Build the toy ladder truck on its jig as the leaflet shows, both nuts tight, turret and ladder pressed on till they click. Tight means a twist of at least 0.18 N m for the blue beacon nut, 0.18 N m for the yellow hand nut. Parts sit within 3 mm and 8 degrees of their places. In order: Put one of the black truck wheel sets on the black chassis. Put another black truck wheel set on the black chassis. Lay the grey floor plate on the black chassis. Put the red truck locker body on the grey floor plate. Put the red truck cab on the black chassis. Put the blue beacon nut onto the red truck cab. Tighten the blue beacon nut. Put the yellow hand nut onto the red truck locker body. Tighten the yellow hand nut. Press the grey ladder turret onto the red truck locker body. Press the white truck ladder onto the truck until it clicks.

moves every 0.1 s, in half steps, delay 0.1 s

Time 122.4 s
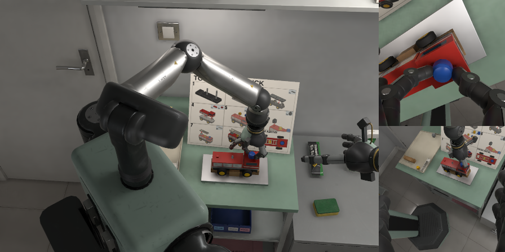C551 R584735422449561561585523547126t500425645i523574647m500574647r477574647e587711312 L549835494501600500577499436019t500520644i523421645m500483646r477422645e489717497

hold
L494498501501514502500
L494498501501530502500e507506496
L494500501501534502500
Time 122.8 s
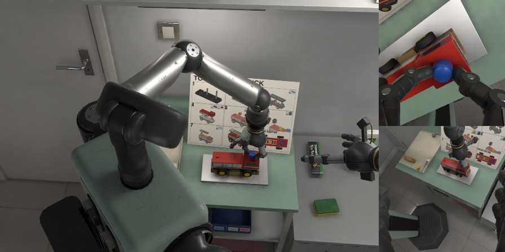C551 R584735422449561561585523547126t500425645i523574647m500574647r477574647e587711312 L549835494500600500569500427019t500520644i523421645m500483646r477422645e490717497

L494500501500532500500e505504497
L494498501500520500500
L494498501500508500500
hold
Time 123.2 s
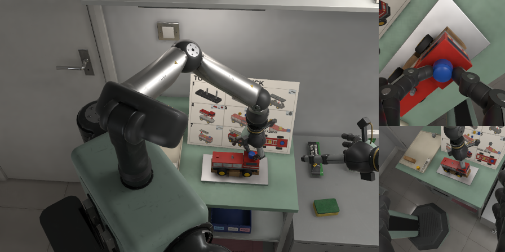C551 R584735422449561561585523547126t500425645i523574647m500574647r477574647e587710312 L549835494501600500556499417019t500520644i523421645m500483646r477422645e490716497

hold
L494500501501524502500e502510496
L494500501501548502500e501512497
L494500501501558502500
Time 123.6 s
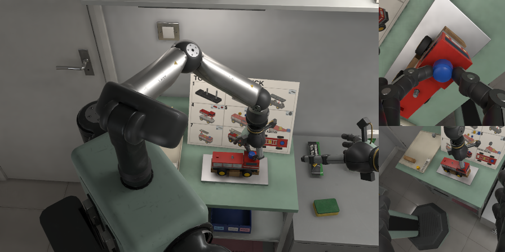C551 R584735422449561561585523547126t500425645i523574647m500574647r477574647e587711312 L549835494501600500535500406019t500520644i523421645m500483646r477422645e489717498

L494498501501556502500
L494498501500534500500
hold
hold
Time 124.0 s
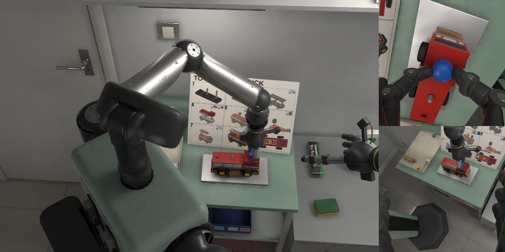C551 R584735422449561561585523547126t500425645i523574647m500574647r477574647e587710312 L549835494501600500514500401019t500520644i523421645m500483646r477422645e490716497

Lt500482493m500525489
Lt500494498m500509497
Lt500501500m500500501
Lm500500499
Lt500501500m500500499
Lm500499499
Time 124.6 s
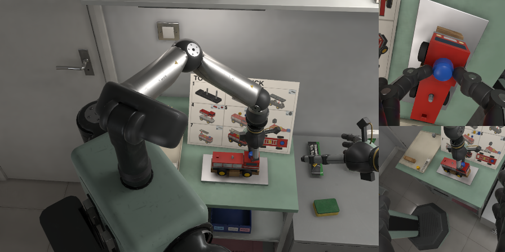C551 R584735422449561561585523547126t500425645i523574647m500574647r477574647e587710312 L549835494501600500515500401024t500523645i523421645m500481646r477422645e490716497

Lt500502500m500497500
L497500499500500500500t500503499m500496500
Lt500503499
Lt500502499
L497498499500496500500
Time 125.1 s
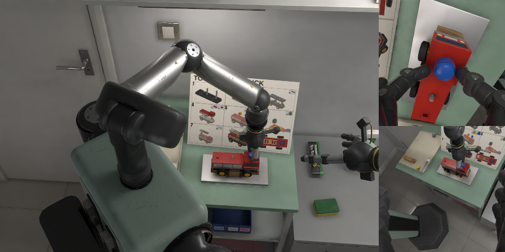C551 R584735422449561561585523547126t500425645i523574647m500574647r477574647e587710312 L549835494500600500515500401030t500526644i523421645m500478646r477422645e490716497

L497496499500472500500
L497494499500444500500t500499500i500494497m500498500r500494497
L499496498502424499500t500499501i500487492r500486492
L496498498502412499500t500500501i500486492m500498501r500486492
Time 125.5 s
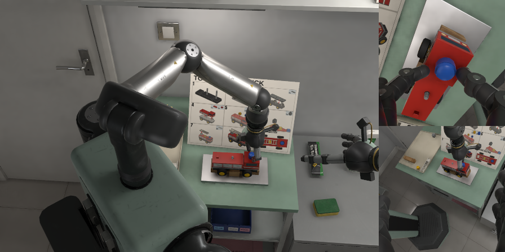C551 R584735422449561561585523547126t500425645i523574647m500574647r477574647e587710312 L549835494500600500543500409032t500527644i523418644m500477646r477419644e489718498

L496498498501408497500i500487491r500487491
L496498498499406498500i500489492r500488491
L498498497499406498500i500492493
L499498498502406499500i500494495r500493495
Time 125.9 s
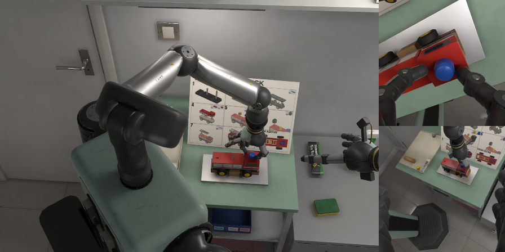C551 R584735422449561561585523547126t500425645i523574647m500574647r477574647e587710312 L549835494500600500591499458034t500527645i523403634m500475647r477403634e486724499

L499500498502406499500i500496497r500496497
L498500497500408500500
L496500498500418500500
L497502499502432499500
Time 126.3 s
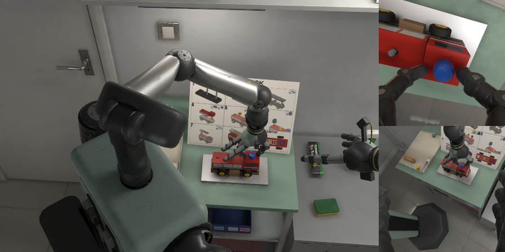C551 R584735422449561561585523547126t500425645i523574647m500574647r477574647e587710312 L549835494500600500596500526034t500527645i523397629m500475647r477397629e484729499

L497500499502462499500
L499500498500488500500
hold
L497498499
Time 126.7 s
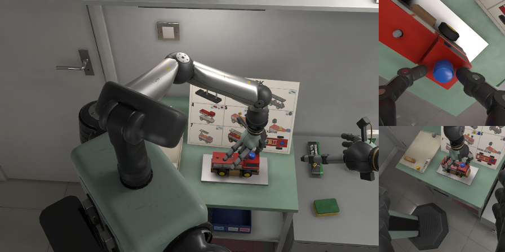C551 R584735422449561561585523547126t500425645i523574647m500574647r477574647e587710312 L549835494500600500587500549034t500527645i523398629m500475647r477397629e484730499

Lt500499500m500502500
L499498498t500496500m500505500
L501498494m500505500
Lt500496500m500505500
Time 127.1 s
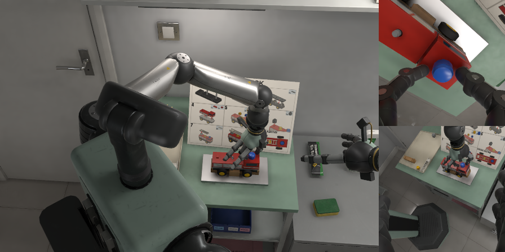C551 R584735422449561561585523547126t500425645i523574647m500574647r477574647e587710312 L549835493500600500587500549028t500525645i523398629m500478647r477397629e484730499

L499498498t500496500m500505500
Lt500496500m500505500
Lt500499500m500502499
Lt500493498i500502501m500513495r500502501
L497498499499502498500t500485494i500504504m500525488r500504504
L497498499499520498500t500479491i500506505m500532483r500506505
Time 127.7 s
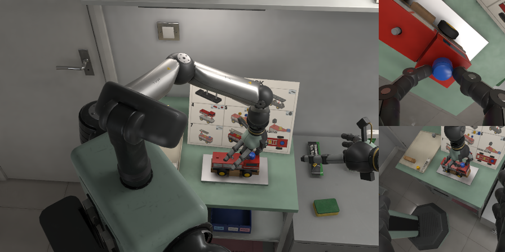C551 R584735422449561561585523547126t500425645i523574647m500574647r477574647e587710312 L549835493500600500587500549022t500522645i523399630m500482646r477399631e484730499

L498498501500540500500t500479491i500506505m500531484r500506505
L498498501500550500500t500478491i500506505m500532484r500506505
L497498499500548500500i500506505r500506505e511484495
L497498499500528500500t500478491i500507505m500533483r500507505
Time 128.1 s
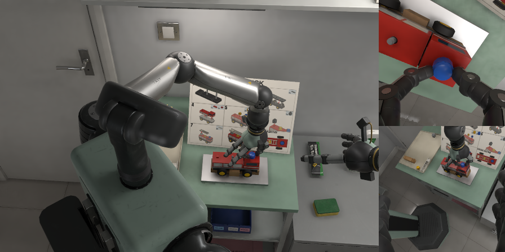C551 R584735422449561561585523547126t500425645i523574647m500574647r477574647e587710312 L549835493500600500598500521019t500520644i523405636m500483646r477405636e485728499

L497498499500510500500t500478490m500534482
hold
Li500503502r500503502
L498498501500504500500i500503502r500503502
